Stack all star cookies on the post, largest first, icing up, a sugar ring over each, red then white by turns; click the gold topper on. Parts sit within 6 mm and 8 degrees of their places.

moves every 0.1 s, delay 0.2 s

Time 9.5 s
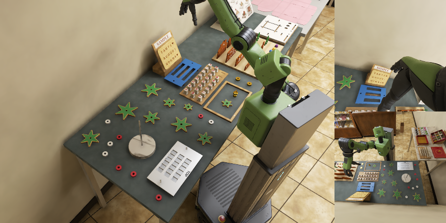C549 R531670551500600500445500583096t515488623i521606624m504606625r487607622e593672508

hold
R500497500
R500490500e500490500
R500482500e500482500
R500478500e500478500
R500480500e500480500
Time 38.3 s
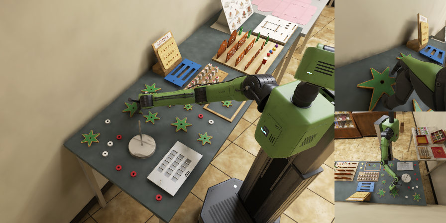C549 R462784501463593504512500599043t515507619i515586620m506544574r490541566e551734479

R500501500
hold
hold
hold
R500501499
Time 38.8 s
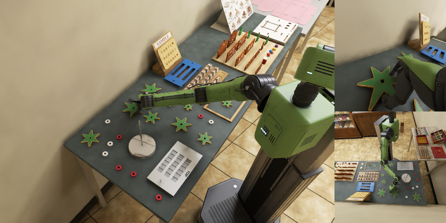C549 R462785501463593504510500599043t515507619i515586620m506544574r490541566e551734479

R500502500
R501502500
R501503500
hold
Rt499499500
hold
Ri500500499
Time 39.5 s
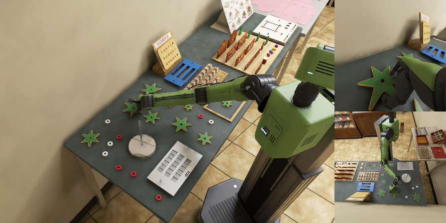C549 R462786501463593504510500599043t516507619i515587620m506544574r490541566e551734478

Rt499502497i500496493
R499508501500497500500t500510489i501488488
R497512501500494500500t500512488i501488489
R499510502501495499500t500511491i501491494
Rt498499503i500500502
Rt498500505i500497503m500500498r500500498
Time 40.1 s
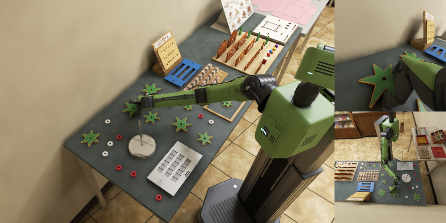C549 R461788501462593501505500600032t517515609i516579609m506544574r490541566e551735478

R501504501500500500500t498503505i501494502m500500497r500500497
Ri501492500m500500497
Rt499504500i501491497m500500497r500500497
R502506502m500500497r500500497
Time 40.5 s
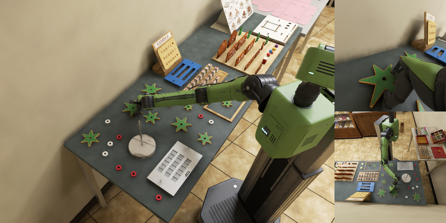C549 R461787501462593501504500600032t516515612i516580612m506544572r490541564e551735478

R502502502i501492497m500500497e503498502
R503495502m500500497r500500497e503491502
R503485502e503483502
R502475502t500506500m500500497r500501497e502478503
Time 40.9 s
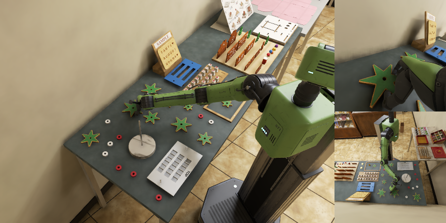C549 R461787501463593501504500600032t516515611i515579610m506544568r490541561e551734478

R502469501e501476503
R502472500m500500497r500501498e501477502
R501476501e501477501
R500477501m500501498r499501499e500478500
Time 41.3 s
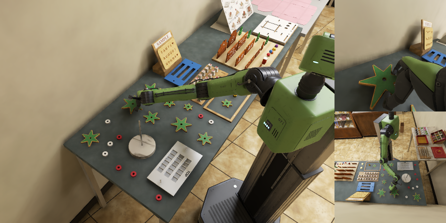C549 R461777501463593502504499600032t515513612i516578610m506544565r490542557e552726478

R500477500e500478500
R501477499e500478500
R501477499e500478500
R501479500e500478500
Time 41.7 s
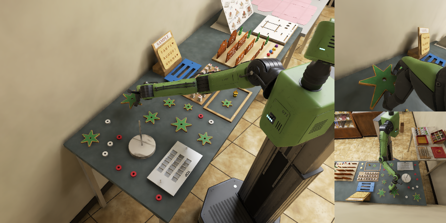C549 R461767502463593502504499600033t515513612i516578610m506545563r489542556e552716479

R500485500e500480499
R500492500e500489499
R500498500
hold
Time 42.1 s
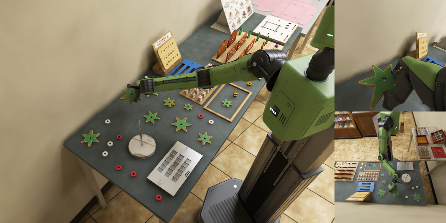C549 R461759502463593502504500600033t515513612i516578610m506545563r489543556e552706478

hold
hold
R501494495
R503490489501499500500t502512498i501490497m500500501
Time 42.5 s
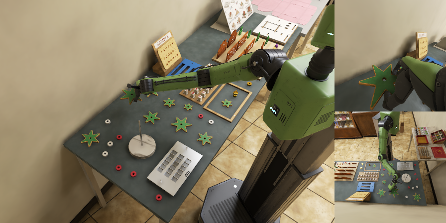C549 R461760502463593502504500600033t515513612i516578610m506545563r489543556e552705478

R505484482501498499500t503520496i503483495
R505479475501497499500t503521495i503483494
R507474469501495499500
R508470464501493499500i502482494m500500499
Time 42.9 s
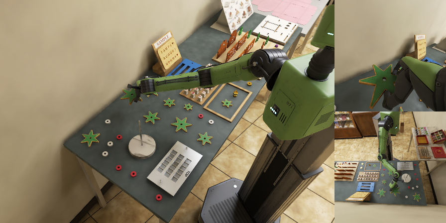C549 R463754496463593502502499600032t516515612i516578610m506545564r489543556e553706479

R509468462501491500500t501519495
R509469461501489500500
R509470461501488500500
R509471460500487499500
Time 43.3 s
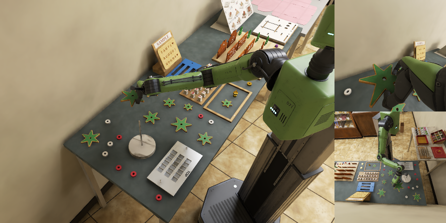C549 R467742481464593500491497600031t517515611i516578610m506545563r489543556e556707480

R509474458500485499500
R509477457500484500500
R509484458499483500500
R509491459498483500500
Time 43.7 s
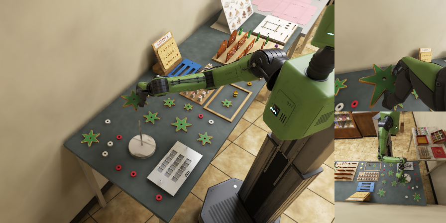C549 R471730464465593493470496595031t517515611i516578610m506545563r489543556e557708479

R508498462498484500500
R507502466498486500500
R506504473498489500500
R505504479498492499500
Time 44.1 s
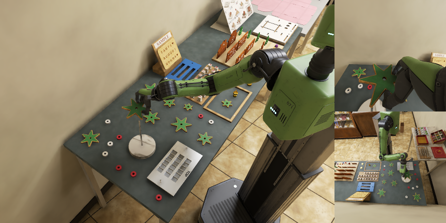C549 R475726447468593483448498586031t517515611i516578610m506545563r489543556e558713474

R503502485499494499500
R502501490499496500500
hold
hold
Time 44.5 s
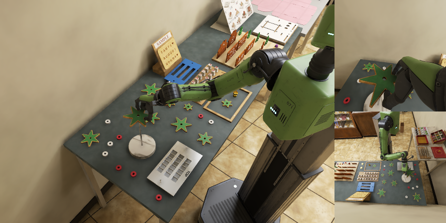C549 R477727439471593478439500579031t517515611i516578610m506545563r489543556e560716469

hold
R501502499500499499500
R501504498501498498500
R500506499
R500506500
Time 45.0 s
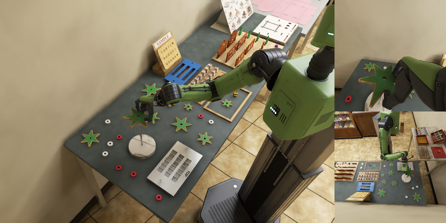C549 R477728438472593477438500578031t517515611i516578610m506545563r489543556e561717468

R500506500500499500500
R500507500500498500500
R500508500
R500510500500498500500
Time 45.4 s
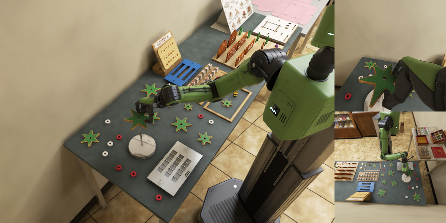C549 R477731438473594477436500577031t517515611i516578610m506545563r489543556e562717468

R500514500500498500500
R500518500500497500500
R499523501500496500500
R499530501500495500500
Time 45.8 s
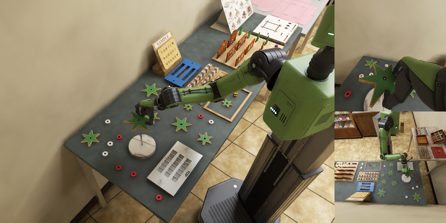C549 R477735438474594477434500575031t517516611i516578610m506545563r489543556e564718469

R499535501500493501500
R499538501500493501500
R499539501500493500500
R499539501500493500500
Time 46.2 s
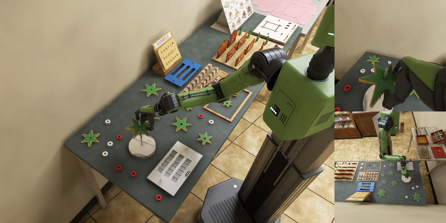C549 R477748438476594475428500570031t516516611i516578610m506545563r489543556e570720470

R500539501500493500500
R499539501500493500500
R499535501500494500500
R499531501500495500500
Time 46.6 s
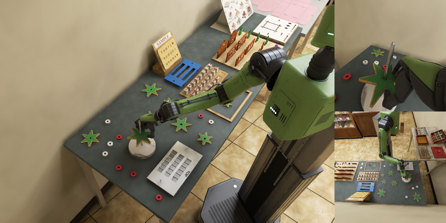C549 R477765439479594472421500562031t516516611i516578610m506545563r489543556e575722468

R500524500500497500500
R500517500500498501500
R500510500500498501500
R500506500
